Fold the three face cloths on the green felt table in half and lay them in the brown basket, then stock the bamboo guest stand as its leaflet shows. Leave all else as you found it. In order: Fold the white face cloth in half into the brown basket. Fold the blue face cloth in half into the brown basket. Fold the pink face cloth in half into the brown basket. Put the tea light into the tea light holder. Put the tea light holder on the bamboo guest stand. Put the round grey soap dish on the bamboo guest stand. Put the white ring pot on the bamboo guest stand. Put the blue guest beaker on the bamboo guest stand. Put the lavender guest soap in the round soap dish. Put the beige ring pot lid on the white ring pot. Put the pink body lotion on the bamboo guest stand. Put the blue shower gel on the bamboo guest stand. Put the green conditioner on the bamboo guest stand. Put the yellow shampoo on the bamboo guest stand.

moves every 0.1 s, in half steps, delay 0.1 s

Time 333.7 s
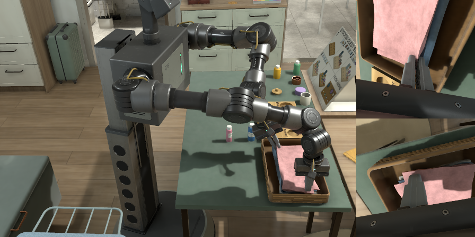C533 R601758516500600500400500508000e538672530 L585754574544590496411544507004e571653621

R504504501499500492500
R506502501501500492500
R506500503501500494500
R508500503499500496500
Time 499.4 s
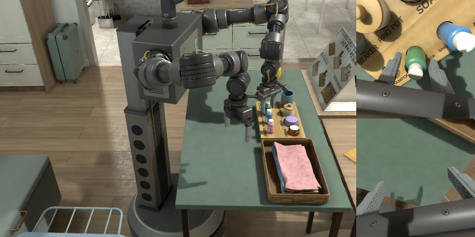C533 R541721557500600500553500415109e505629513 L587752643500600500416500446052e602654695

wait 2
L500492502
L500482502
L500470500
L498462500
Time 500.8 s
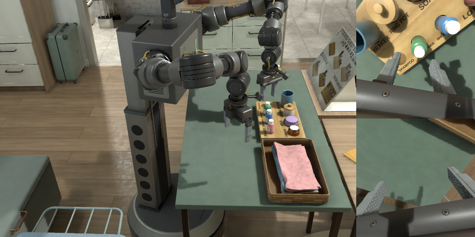C533 R541721557500600500553500415109e505629513 L588737646500600500413500450052e600642701

L510484559500530500500
L513484565500534500500
L514486571500536500500
L514486575500538500500
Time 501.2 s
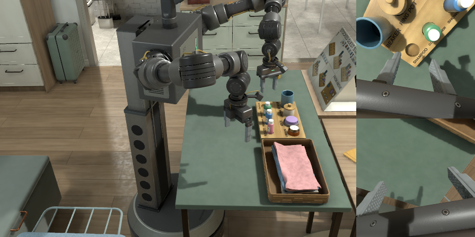C533 R541721557500600500553500415109e505629513 L590734658500600500405500468052e599640713

L517488578500540500500e483486579
L517490576502540500500e482490575
L514492573502538500500e482498573
L514494571502538500500e482506571
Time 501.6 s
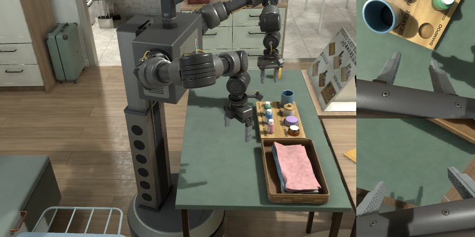C533 R541720557500600500553500415109e505629513 L593732673500600500400500495052e597638729

L515496565500536500500e479504566
L516498558500536500500
L516500556500534500500
L516500554502534500503
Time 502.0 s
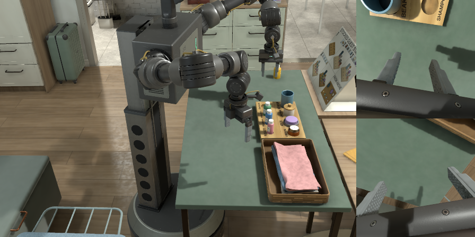C533 R541721557500600500553500415109e505629513 L596731686500600500402500521052e593639743

L517500552502534500500
L519502552500534500500
L522504554500534500500
L522504554500536500500
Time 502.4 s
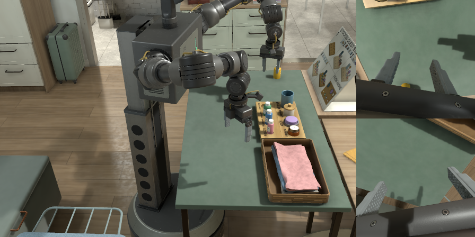C533 R541721557500600500553500415109e505629513 L600731697500600500410500544055e589641753

L521504552500536500500e479506535
L523504549502536500504
L523504549502536500500
L523506547500536500500
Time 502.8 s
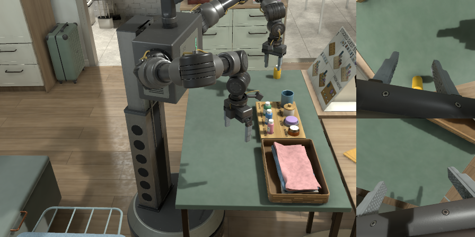C533 R541720557500600500553500415109e505629513 L605732707500600500424500565059e584643761

L523506547500534498500
L523506547500534498504
L521506546500534500500
L520506542500534500500
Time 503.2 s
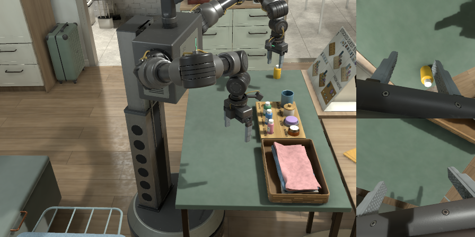C533 R541721557500600500553500415109e505629513 L610733717500600500442500581063e580646767

L520506540502532500500
L520508540502530500500
L515508538500528500500
L513508537500526498500e488500512
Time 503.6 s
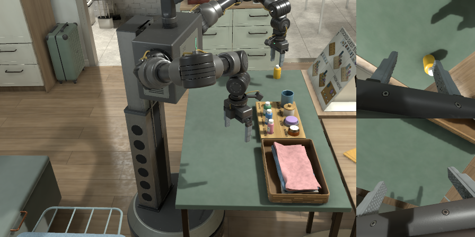C533 R541721557500600500553500415109e505629513 L614734726500600500462500592063e578648771

L513508535500526498500e489498510
L513508533500526500500e491508511
L510512531500526500500e491510511
L511516533500526500500e491510511
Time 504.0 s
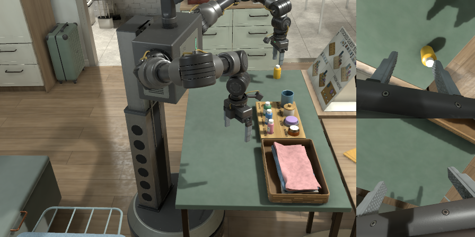C533 R541720557500600500553500415109e505629513 L616736733500600500479500598063e576649774

L511516533502524500500
L508516531502524500500
L508516527500522498500
L505514523500518498500
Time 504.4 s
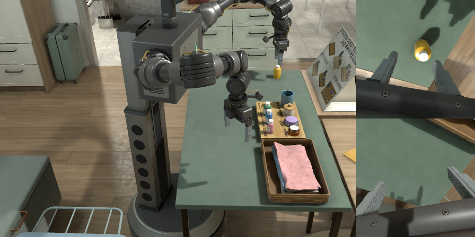C533 R541720557500600500553500415109e505629513 L619739739500600500497500600063e574651775

L504510518500512500500
L503506510500508500500
L503502504
L500500502500502500500
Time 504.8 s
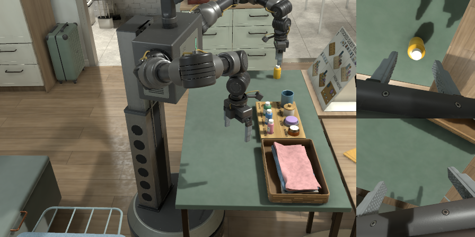C533 R541720557500600500553500415109e505629513 L620742743500600500507500600063e573652777

hold
L500500500
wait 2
L500506500
L498512500
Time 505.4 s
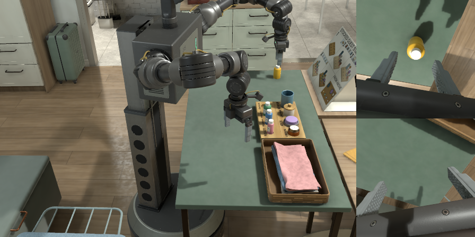C533 R541721557500600500553500415109e505629513 L620742743500600500508500600063e573653777

L498522500
L498532498500500500497e504524501
L498538498
L498540500
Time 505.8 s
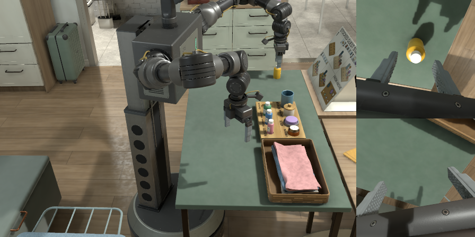C533 R541720557500600500553500415109e505629513 L620746743500600500508500600063e574655776

L500538500
L498534500e504522497
L498528500e502520500
L500518500e500514502
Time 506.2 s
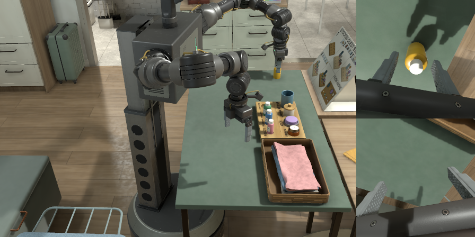C533 R541721557500600500553500415109e505629513 L619754743500600500508500600060e575659776

L500508500
hold
hold
hold
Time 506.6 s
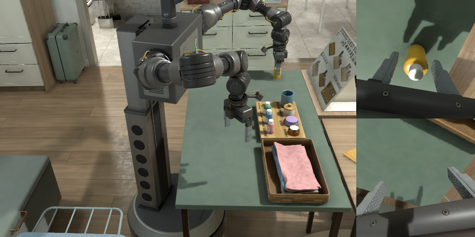C533 R541721557500600500553500415109e505629513 L619757743500600500508500600060e576661776

hold
L500500500500500500497
hold
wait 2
L500500500500500500497
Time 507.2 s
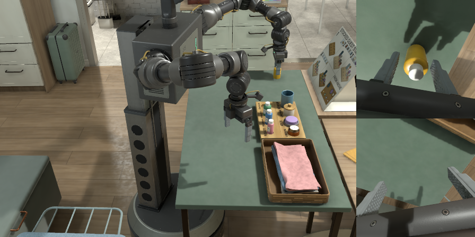C533 R541721557500600500553500415109e505629513 L619757743500600500508500600057e576661776

hold
L500500500500500500497
hold
L498498500500500500497
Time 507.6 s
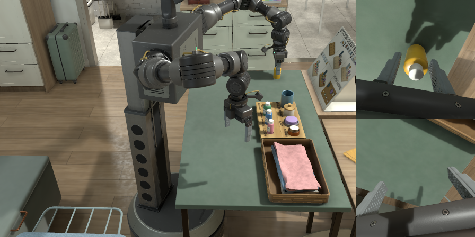C533 R541721557500600500553500415109e505629513 L619757743500600500508500600051e576661776

hold
L500500500500500500497
hold
L500500498500500500497
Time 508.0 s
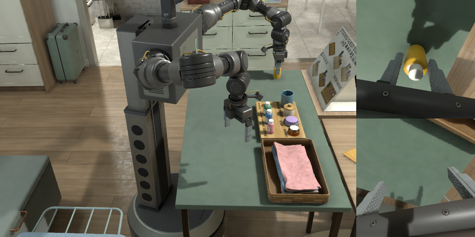C533 R541720557500600500553500415109e505629513 L619757743500600500508500600045e575661776

hold
L500498500500500500497
hold
L500500500500500500497
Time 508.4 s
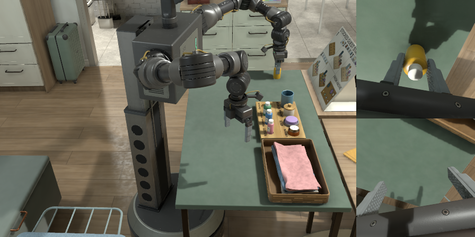C533 R541721557500600500553500415109e505629513 L619756743500600500508500600039e576661776

hold
L500500500500500500497
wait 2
L500494498
L498486498
L497476496
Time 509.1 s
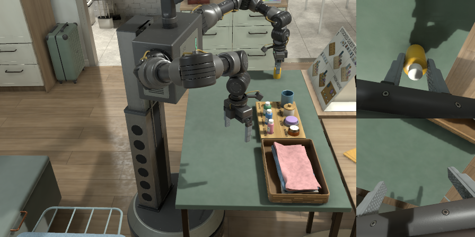C533 R541721557500600500553500415109e505629513 L619756743500600500508500600038e576661776

L497468496
L497462494
L497460494
L495468493
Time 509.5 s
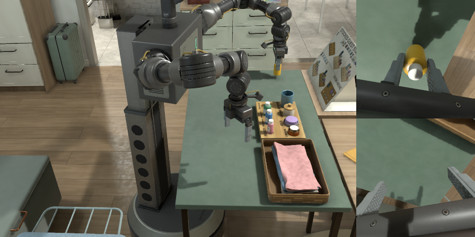C533 R541721557500600500553500415109e505629513 L619749742500600500508500600038e574659777

L497474492
L495480491500496500500
L494484485500492500500
L491488479500488500500
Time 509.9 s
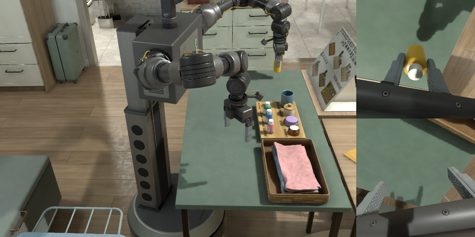C533 R541721557500600500553500415109e505629513 L618744740500600500506500600038e574657777

L490488473500484500500
L488488469500478500500
L485488466500472500500
L482490460500468500500
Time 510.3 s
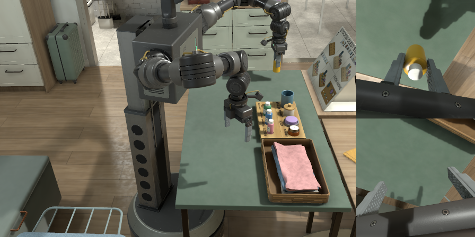C533 R541721557500600500553500415109e505629513 L616742735500600500493500600038e575656776

L482490458500466500500e515484480
L484490456500464500500e517482477
L483490452500462500500e517488479
L481490450500460500500
